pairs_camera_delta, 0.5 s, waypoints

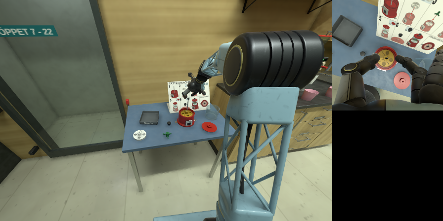R 178 -116 917, -19 42 89, 90 -29 33, 41, tips 0 -33 175, 30 125 157, 0 31 178, -30 125 157. Base. Head -6 35. Camera 702, 0 -81 -58

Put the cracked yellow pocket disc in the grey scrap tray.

position x=+1 y=+119 z=+84 grip=+1 thumb thumb_x=+0 thumb_y=+1 thumb_z=+0 index index_x=+0 index_y=-1 index_z=+0 middle middle_x=+0 middle_y=-1 middle_z=+0 ring ring_x=+0 ring_y=+0 ring_z=+0 | base forward=+0 left=+0 turn_left=+0.0
